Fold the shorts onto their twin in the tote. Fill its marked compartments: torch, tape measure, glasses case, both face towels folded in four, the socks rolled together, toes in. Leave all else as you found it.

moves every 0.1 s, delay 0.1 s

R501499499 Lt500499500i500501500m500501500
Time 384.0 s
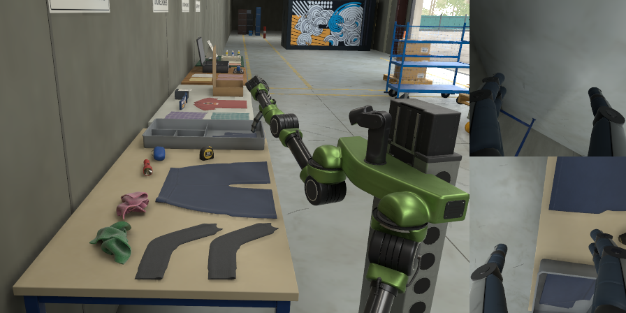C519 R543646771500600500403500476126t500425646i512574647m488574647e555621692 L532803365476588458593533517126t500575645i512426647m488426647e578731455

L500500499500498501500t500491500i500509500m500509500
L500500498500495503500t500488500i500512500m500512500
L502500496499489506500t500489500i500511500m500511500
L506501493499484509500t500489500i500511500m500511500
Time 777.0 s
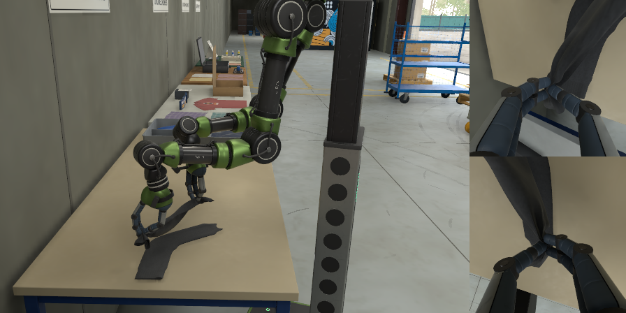C519 R468657584500600500444500583000t500490644i512502646m488503646e531592645 L433657525458591501591542497000t500509644i512496646m488495647e521601558

hold
R501499501
hold
hold
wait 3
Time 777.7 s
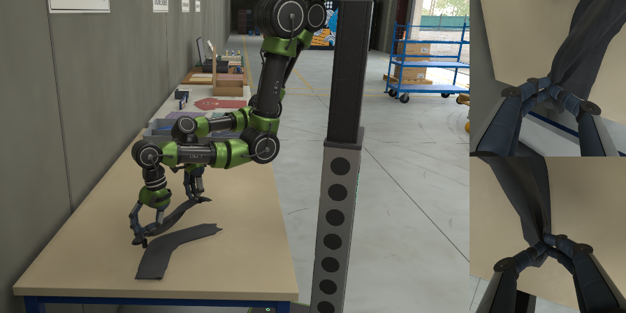C519 R466657584500600500444500583000t500490644i512502646m488503646e530591645 L432657525458591501591542498000t500509644i512496646m488495647e520601558

R501500501
R500501502 L500501501
R498503503 L498503502500500499500
R495506504 L495506504500500498500
R493509505 L492508505500500497500
R492513505 L491513505500500495500
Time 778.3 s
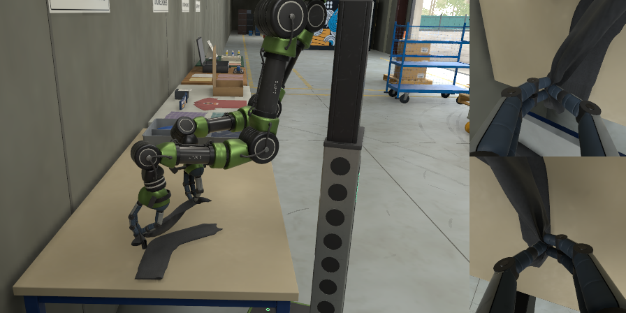C519 R466658585500600500444500583000t500490644i512502646m488503646e529591644 L431658525459591501591541498000t500509644i512496646m488495647e519600557

R492517505 L492517505500500494500
R497520502 L497519502500500492500
R503520500 L503519500500500491500
R510519496 L509518497500500490500
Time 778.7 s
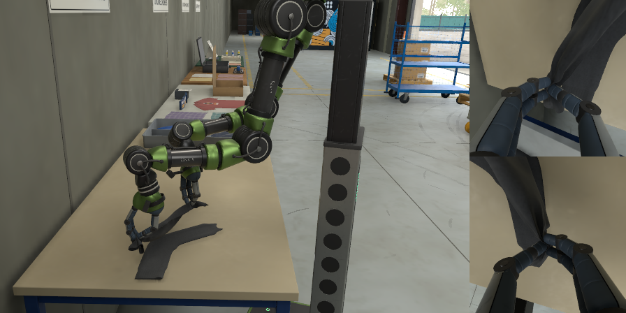C519 R463663586500600500444500583000t500490644i512502646m488503646e526589644 L428663527465594501593535498000t500509644i512496646m488495647e513599556

R514517494 L513517495500500489500
R516517494 L514516493500500489500
R516517494 L514516493500500490500
R515518494 L514518493500500490500
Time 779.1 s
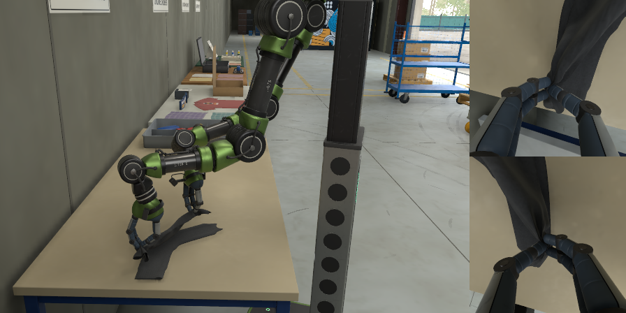C519 R466670585500600500444500583000t500490644i512502646m488503646e527589643 L432670525476597501597524497000t500509644i512496646m488495647e509598554

R514519494 L513518494500500490500
R514519494 L513518494500500490500
R514519495 L512518495500500490500
R512517495 L511517495500500491500
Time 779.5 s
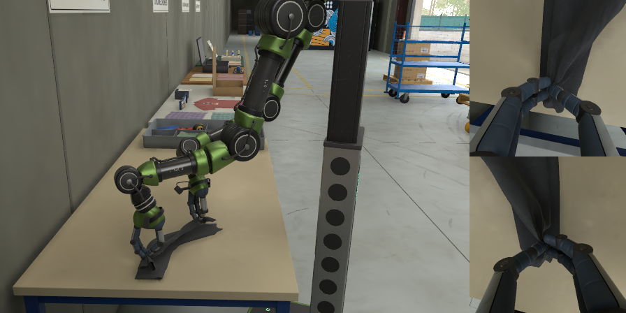C519 R470676582500600500444500583000t500490644i512502646m488503646e528589642 L436676522487599500599513497000t500509644i512496646m488495647e504597552

R510515497 L509515496500500492500
R507512498501500501500 L506512498500500494500
R504509499 L504509499
R503505500 L503505500500500498500
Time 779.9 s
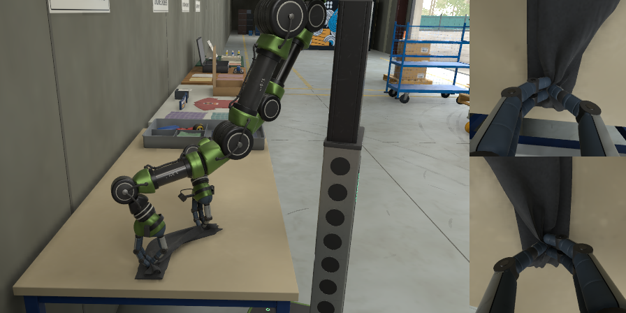C519 R473682581500600500444499583000t500490644i512502646m488503646e528589640 L439681521497600500600503497000t500509644i512496646m488495647e499595550

R502502500
hold
hold
hold
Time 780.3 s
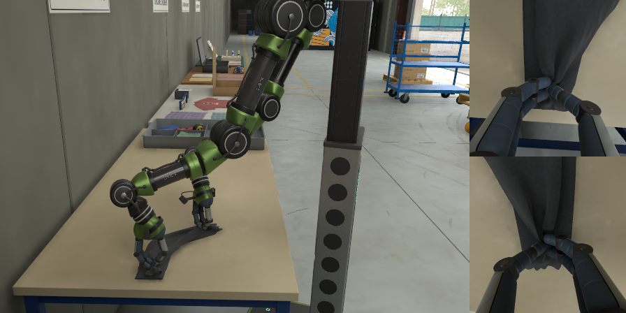C519 R474683580499600501444498583000t500490644i512502646m488503646e528589640 L439683521499600500600501497000t500509644i512496646m488495647e498594550

R501500501i500479488m500480488 L501500501t500474484
R501501501t500516491i500490494m500491494 L501501501t500485491i500510493m500511493
Rt500494499i500512500m500512500 Lt500506499i500489499m500490499
Rt500479501i500521501m500526501 Lt500522501i500474500m500475500
R501500501t500475502i500529501m500526501 Lt500526502i500474501m500474500
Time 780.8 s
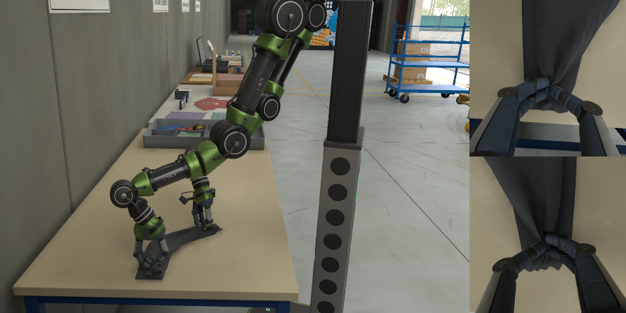C519 R474683580499600501444498583003t500488643i512507645m488509645e528588639 L439683521499600500600501497003t500511643i512491645m488491645e497594549

Rm500520501 Lt500521502i500480501m500480501
Rt500493500i500512500m500512500 Lt500510500i500491500m500491500
Rm500508500 Lt500504500i500497500m500498500
hold
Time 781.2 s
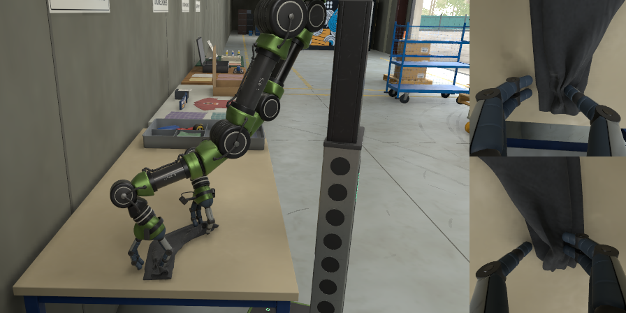C519 R474684580499600501444498583049t500466645i512531646m488533647e527588639 L439683521499600500600501497050t500535645i512468646m488468646e497594549

hold
Rm500501500
Lt500500501
Rm500499500 Lt500499500
Lt500498500
Rm500498500 Lt500498500
Rm500498500
Rm500498500
Rm500498500
Rm500498500
Rm500498500 Lt500499500
hold
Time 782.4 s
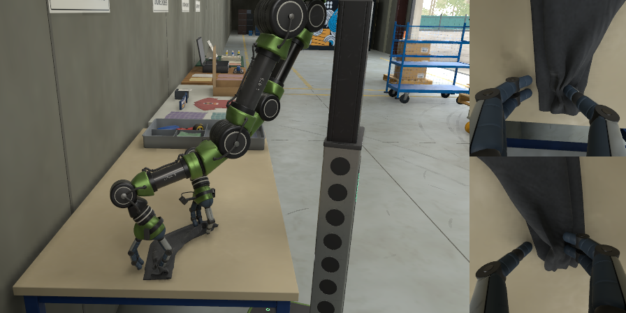C519 R474684580499600501444498583048t500467645i512532646m488532647e527588639 L439683521499600500600501497048t500533646i512468646m488468646e497594549

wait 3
R501492500t500492500i500508500m500508500 L501493500500500503500t500498500i500501500
R501485501t500489500i500511500m500513500 L501487500500500505500t500493499i500504500m500505500
R501476501499500499500m500511500 L502480500500501509500t500498499i500501500m500502500
R501472502499501499500m500505500 L503476502499502511500t500493498i500506499m500506499
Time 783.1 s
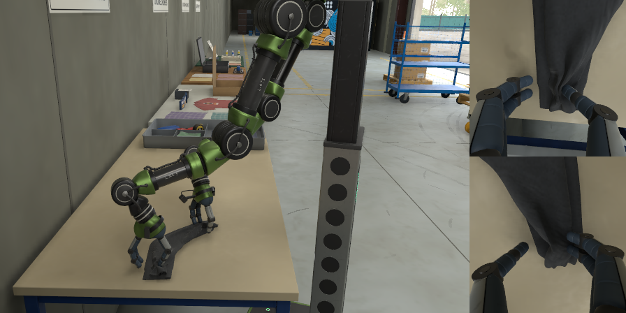C519 R474681580499600501444499583064t500459645i512540647m488540647e528589640 L439681520495600501600505497042t500529645i512470646m488470646e499595550

R499473505499506499500 L504476504498508510500t500502500i500500501m500499500
R497478509500511499500 L504480506497515506500t500503501
R493483516500515498500 L505484510497520503500i500498501m500498501
R488486522500516498500 L505487513496522502500
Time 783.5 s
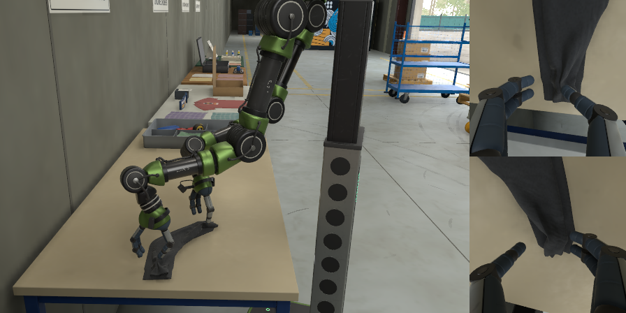C519 R473673582501600500450500587070t500456645i512542646m488543647e532592643 L440674521486599500598514487043t500530645i512470647m488470646e509598554

R484488529500516498500 L507488517496523502500
R482489534501516498500 L508489521495523502500
R480489539501517498500 L510490524496523502500
R478491542501517498500 L511491527496523502500
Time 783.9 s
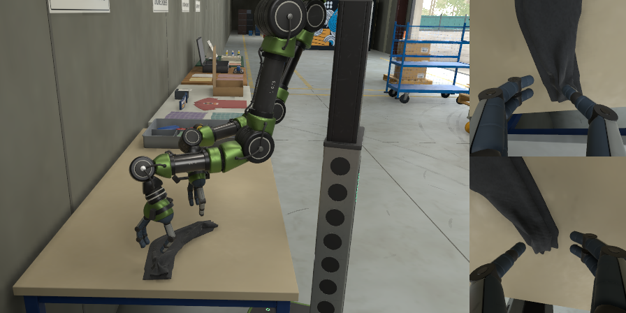C519 R468669591503600500467501594070t500456645i512543646m488543647e534594649 L442671527483599500591515462044t500531645i512470647m488470647e516600558

R476492543501517499500 L512492528496523502500
R476494543501517499500 L513493529496523502500
R476495542501516499500 L513494528495523502500
R477496540501516498500 L513495528496523501500
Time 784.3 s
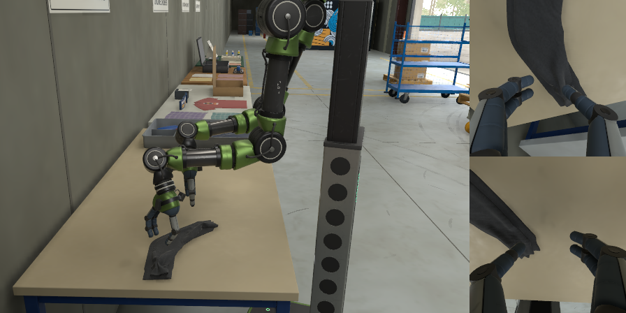C519 R461667605505600500486501599070t500456645i512543646m488543647e535595654 L446668536481598500578515439044t500531645i512470647m488470647e526601561

R478497535501516498500 L512495527496523501500
R480498530500516498500 L511496525497523499500
R483499526500516498500 L511496523497523498500
R484499523499515497500 L511497521498523497500
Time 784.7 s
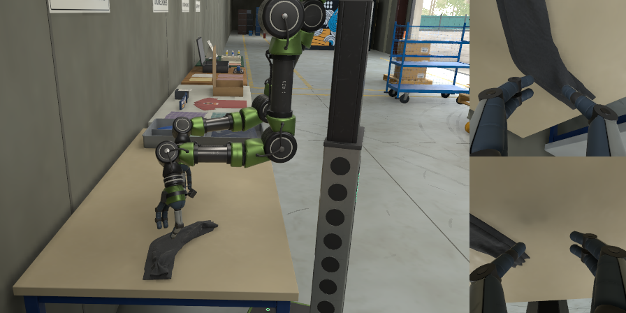C519 R454666617508600499504501600070t500456645i512543646m488543647e533595658 L450667544481598501559512420044t500531645i512470647m488470647e535602563

R485499522499515497500 L511497521498523497500
R484500521499515497500 L512497521498523497500
R484500521499515497500 L512497522498523496500
R485500521499515497500 L513497523498523496500
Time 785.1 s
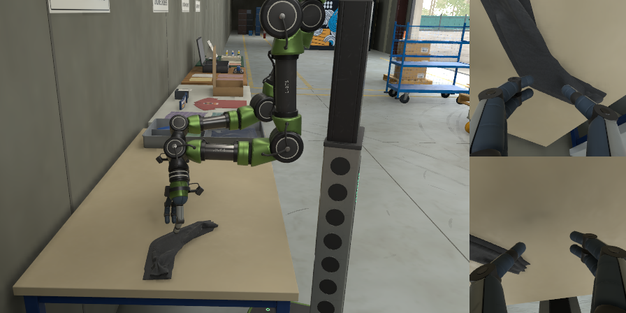C519 R449666624511599496521502598070t500456645i512543646m488543647e530594660 L453666551485599502536508407044t500531645i512470647m488470647e541601562

R485500521499515497500 L513497523498523496500
R485500520499514497500 L514497524498523496500
R484500519499514497500 L514497524498523497500
R484501519499515497500 L515497524498523497500
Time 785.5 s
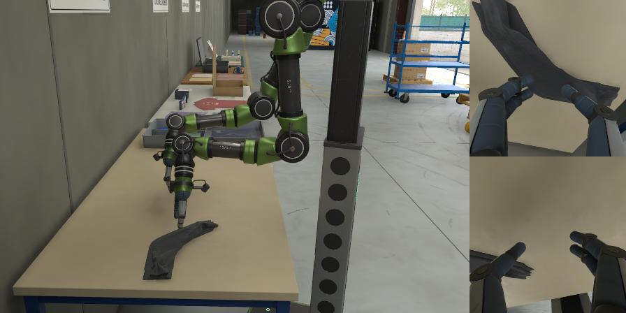C519 R444666631514599492537502593070t500456645i512543646m488543647e527593662 L458665558490599503511504401044t500531645i512470647m488470647e546601561

R484502519499515497500 L515498524498523497500
R484502518499515497500 L515498524498523496500
R484502518499515497500 L516499525498522496500
R485503517499514497500 L516499526498522496500
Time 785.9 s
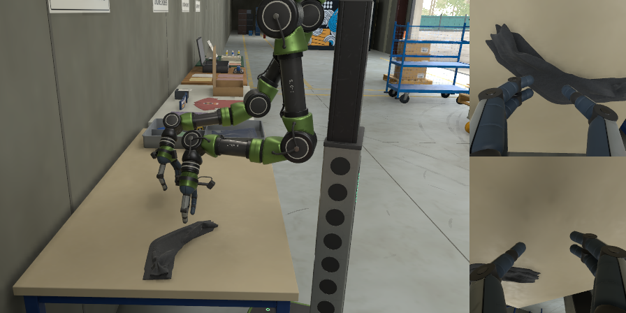C519 R439667637516598488552501585070t500456645i512543646m488543647e523591664 L463665566495600502485501401044t500531645i512470647m488470647e550600557

R485502516499513497500 L515499524498520496500
R488502513499511498500 L513498521499518497500
R491502510500509498500 L511499516499514498500
R494501507500507499500 L509499511500510498500
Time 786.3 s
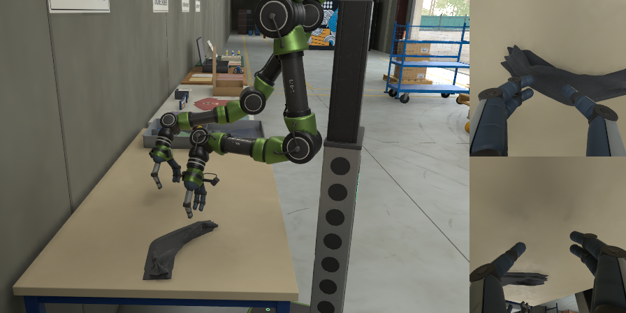C519 R434668642518597484564501577070t500456645i512543646m488543647e519589666 L468664573499600500463500407044t500531645i512470647m488470647e552599553

R496500504 L506500507500506499500
R499500502
hold
hold
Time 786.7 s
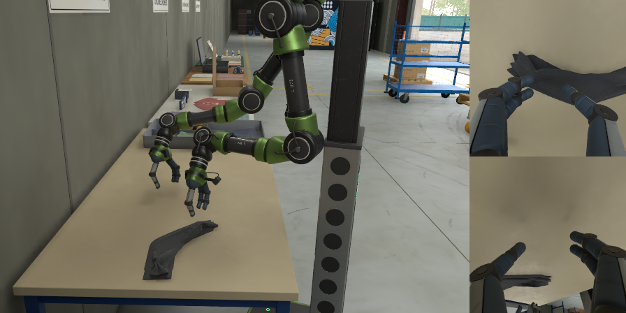C519 R433669644518597484568500574070t500456645i512543646m488543647e517588667 L470664575500600500457500410044t500531645i512470647m488470647e553599551

hold
hold
hold
R501498500
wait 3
L503499503500501500500t500501500i500499500m500499500
L505500506500503500500
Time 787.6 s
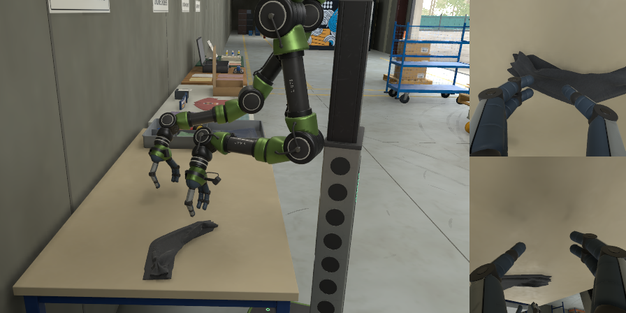C519 R433668644518597484568500574070t500456645i512543646m488543647e517588667 L469665575500600500457500410044t500531645i512470647m488470647e553599551

L509501511500505500500
L511502516500508500500
L515504520500510500500
L517507523500513500500
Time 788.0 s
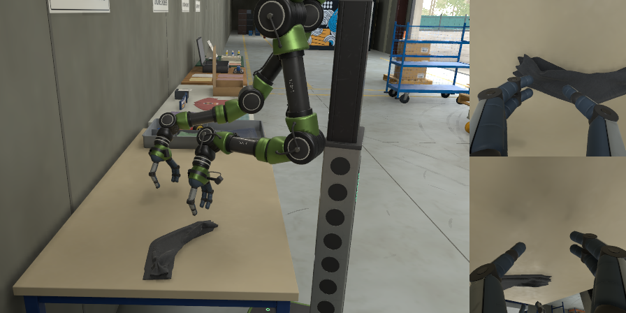C519 R433668644518597484568500574070t500456645i512543646m488543647e517588667 L472665579500600500451500413045t500532645i512469647m488469647e553598550

L519511525500514500500
L518515524500516500500
L516518522500518500500
L514522518501519500500
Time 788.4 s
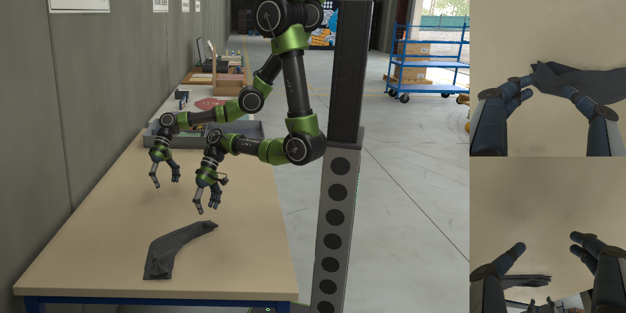C519 R433668644518597484568500574070t500456645i512543646m488543647e517588667 L478669587500600499438500422045t500532645i512469647m488469647e553598545

L511526514500514501500
L509529509500509501500
L506528505
L504525502
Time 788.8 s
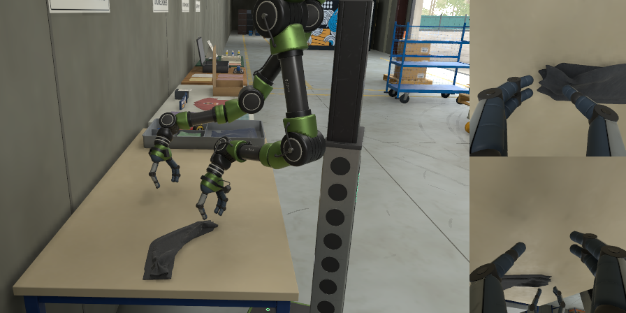C519 R433668644518597484568500574070t500456645i512543646m488543647e517588667 L481677591499600499426499432045t500532645i512469647m488469647e551597542

L502520501
L501515501500500501500
hold
hold
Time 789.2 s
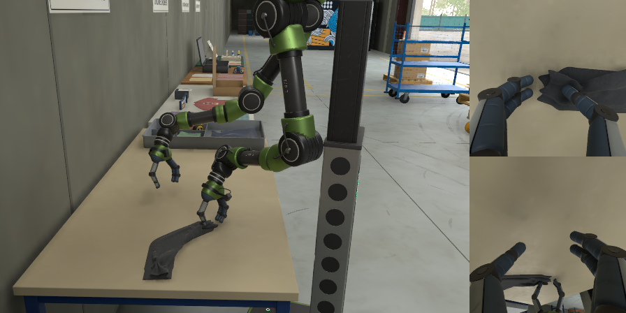C519 R433668644518597484568500574070t500456645i512543646m488543647e517588667 L482684591499600499426498433045t500532645i512469647m488469647e549598543

hold
hold
L501501500500500499500
hold
hold
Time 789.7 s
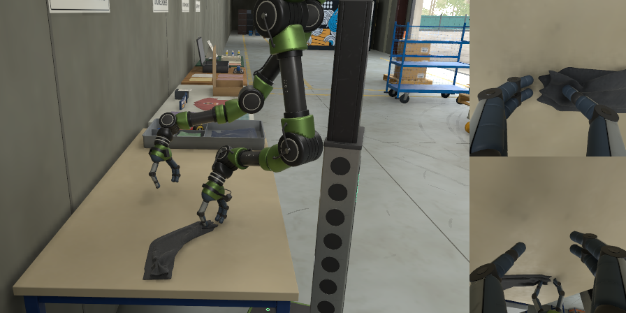C519 R433668644518597484568500574070t500456645i512543646m488543647e517588667 L482684591498600499426498433046t500532645i512469647m488469647e549598543

Lt500500501
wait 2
L500502498500500500500t500495500i500506500m500505500
L499502497
L499502497t500495500i500506500m500505500
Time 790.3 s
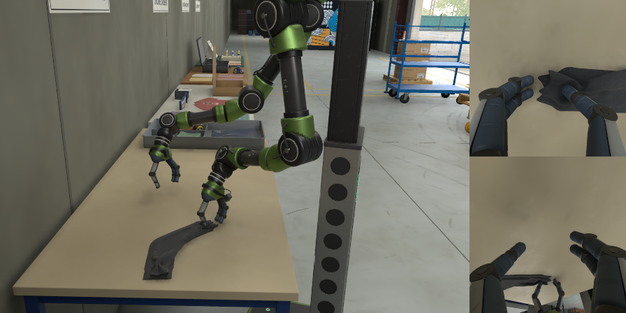C519 R433668644518597484568500574070t500456645i512543646m488543647e517588667 L482684591498600498426497433042t500530646i512472647m488471647e549598543

L499502497500500500500t500495500i500506500m500505500
L499502497t500495500i500506500m500505500
L499502497499500501500t500495500i500506500m500505500
L499502497t500495500i500506500m500505500
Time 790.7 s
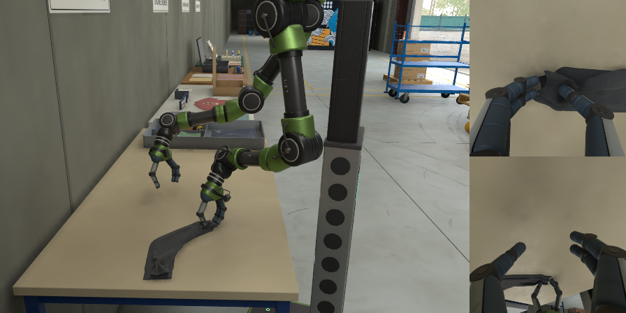C519 R433668644518597484568500574070t500456645i512543646m488543647e517588667 L481684590498600498426497433030t500525645i512479647m488477647e549598543

L499502497t500495500i500506500m500505500
L499502497i500506500m500505500
L499502497499500500500t500496501i500506500m500505500
L499502497t500496501i500506500m500506500
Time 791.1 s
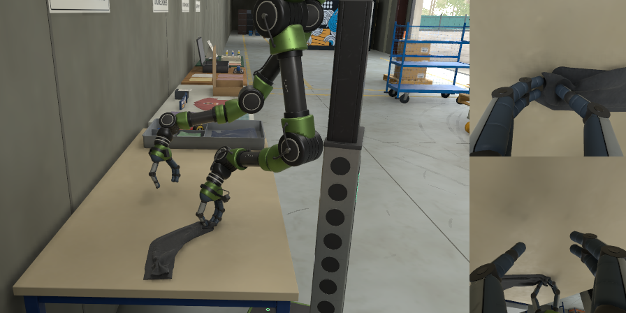C519 R433668644518597484568500574070t500456645i512543646m488543647e517588667 L480684589497600497426495433019t500520645i512486647m488483647e549598544

L498502497499500501500t500496501i500506500m500506500
L498502497t500495500i500507499m500506500
L498502497t500495500i500507499m500506500
L499502496500500500500t500495500i500506499m500506499
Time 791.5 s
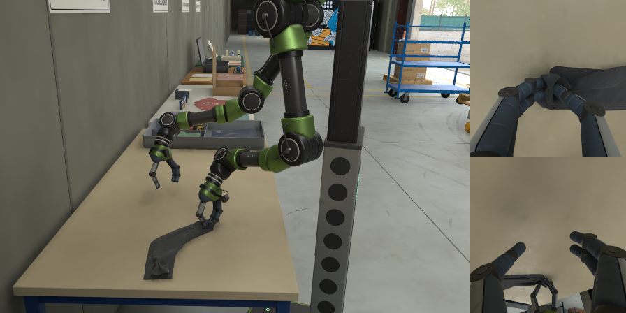C519 R433668644518597484568500574070t500456645i512543646m488543647e517588667 L479684589495600496426494433006t500515645i512493647m488490647e549598544

L499502497t500495500i500506499m500506499
L500502497t500501500i500506499m500506499
hold
Li500502499m500507499
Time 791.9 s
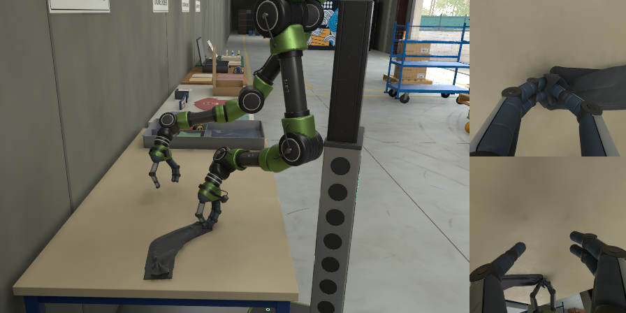C519 R433668644518597484568500574070t500456645i512543646m488543647e517588667 L478684588495600496426493433001t500513645i512495648m488493647e549598544

Lt500495498i500506497m500505498
Lt500484493i500514493m500512494
Lt500474486i500521488m500519488
Lt500472484i500523486m500521487
Li500522487
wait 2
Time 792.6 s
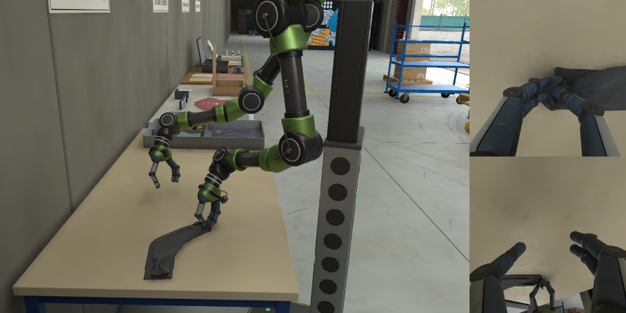C519 R433668644518597484568500574070t500456645i512543646m488543647e517588667 L478684588495600496426493433000t500512644i512498646m488497646e550598544

L501499500
L501497499501500498500
L500493499503500497500
L500490498505500495500
L498487497507500493500
L497485496509500491500
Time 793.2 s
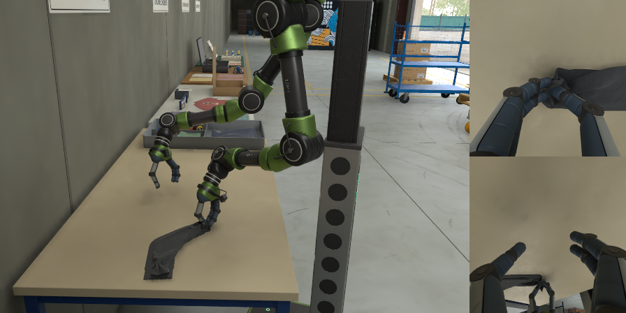C519 R433668644518597484568500574070t500456645i512543646m488543647e517588667 L478683587498600498426497433000t500512644i512498646m488497646e551598545

L496484495511499489500
L495485495513500487500
L494487494514500486500
L493489493514500486500
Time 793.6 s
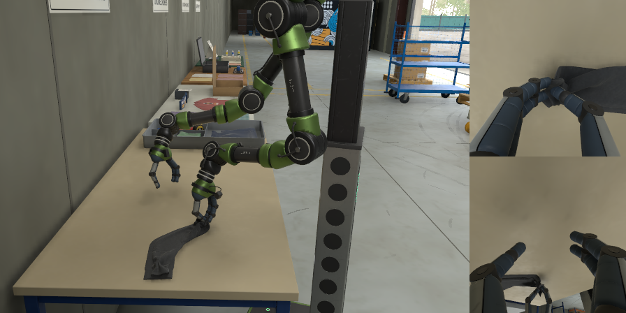C519 R433668644518597484568500574070t500456645i512543646m488543647e517588667 L477678586511599509427514433000t500512644i512498646m488496646e554598548

L493492492513500488500
L494494493511500490500
L495497494509500492500
L497498496506500494500t500474486
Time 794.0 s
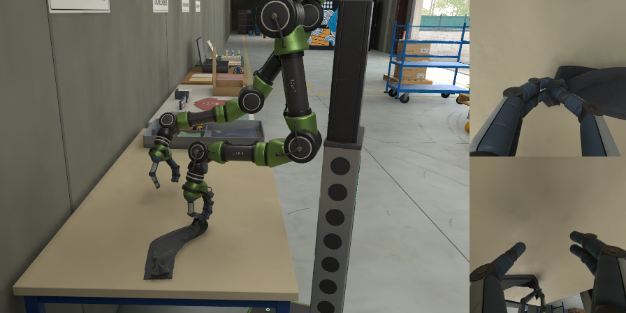C519 R433668644518597484568500574070t500456645i512543646m488543647e517588667 L474675584525594523430534437000t500511644i512498646m488496646e553599556

L498499498504500496500
L500499499
hold
hold
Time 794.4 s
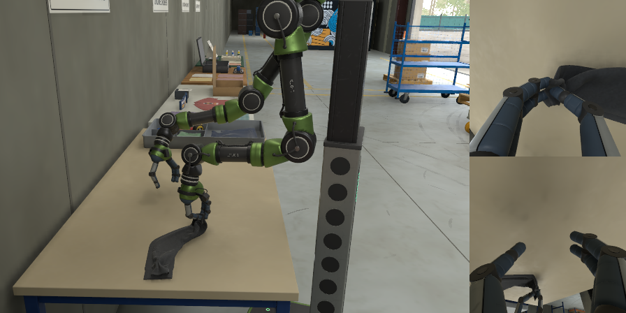C519 R433668644518597484568500574070t500456645i512543646m488543647e517588667 L473675584531591528433542439000t500511644i512498646m488496646e550600558

hold
L500500499501500499500
L498500498503500497500
L496500495505500495500
L493501493507500493500
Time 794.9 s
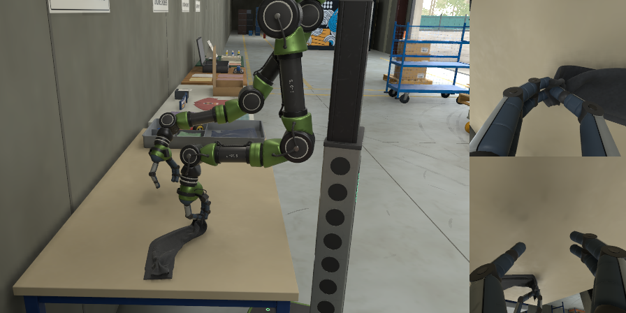C519 R433668644518597484568500574070t500456645i512543646m488543647e517588667 L473675583533589530434545440000t500511644i512498646m488496646e550600559

L491503491509500490500
L490504490511500489500
L489505489511500489500
L489506489511500489500
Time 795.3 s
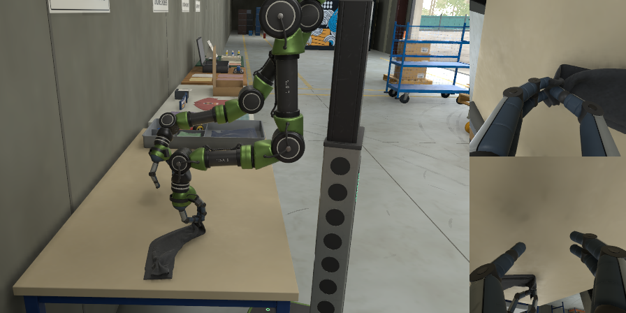C519 R433668644518597484568500574070t500456645i512543646m488543647e517588667 L470676581543582539440558445000t500511644i512498646m488496646e542601562

L489508490509500491500
L491509491508500492500
L493509492507500494500
L494508494505500495500
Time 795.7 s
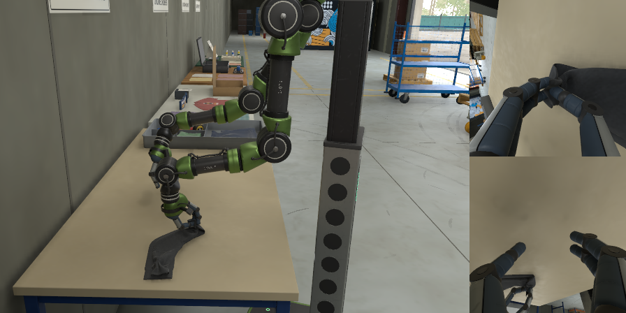C519 R433668644518597484568500574070t500456645i512543646m488543647e517588667 L466678578552572547447569452000t500510643i512497647m488496646e531602563

L496507495504500496500
L497505497
hold
hold
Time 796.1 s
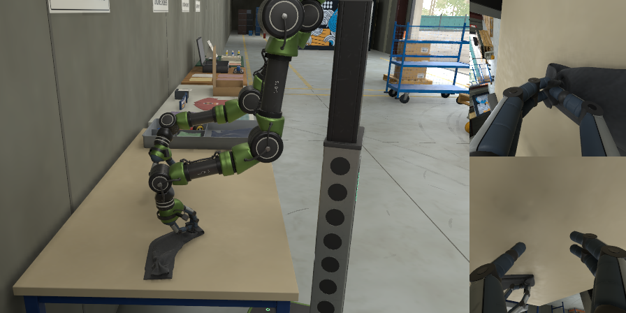C519 R433668644518597484568500574070t500456645i512543646m488543647e517588667 L465680576555567550450574455000t500510643i512497647m488496646e525601562

L501500500500500500500
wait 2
L498502497498500502500t500476486m500521488
L495504495495500505500t500484492i500512492m500512493
L494503494492500508500t500502499i500492498m500493498
L495501495490500510500t500515502i500480500m500480500
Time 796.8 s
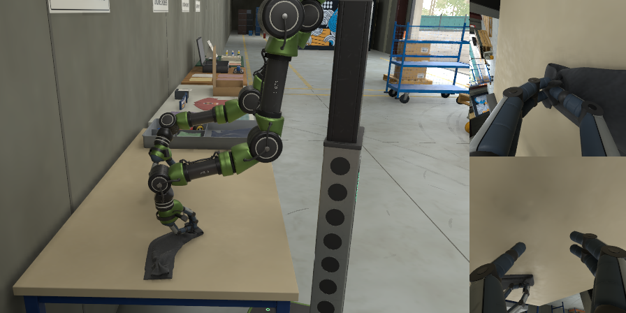C519 R433668644518597484568500574070t500456645i512543646m488543647e517588667 L464681575554569549449573454000t500510643i512497647m488495646e524601562

L497500496488500512500t500519503i500478501m500479501
L498499497487500513500t500520503i500481501m500483501
L499499497486500514500t500520503i500492500m500493500
L499499497486500514500t500520503i500498500m500499500
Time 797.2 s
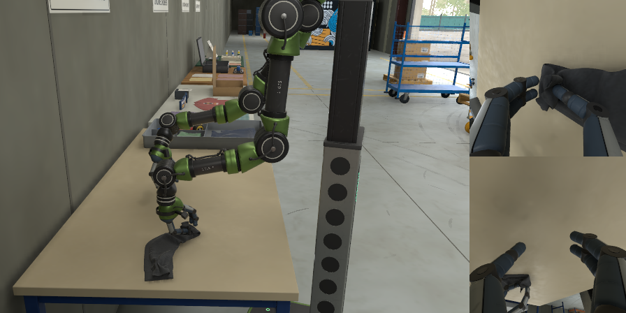C519 R433668644518597484568500574070t500456645i512543646m488543647e517588667 L462681574544580540441560446025t500517643i512476647m488475647e530602563

L499499497486500514500t500519503
L499500497487500513500t500518503i500501500
L499499498488500512500t500516503
L499499498489500512500
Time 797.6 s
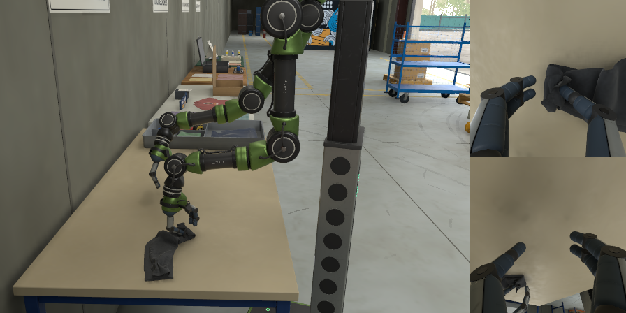C519 R433668644518597484568500574070t500456645i512543646m488543647e517588667 L460680572530592527432540438037t500528644i512474647m488474647e539601562

L500499498489500511500t500510502
L500499498489500511500t500506502
L500499499492500508500t500502501
Lt500499501
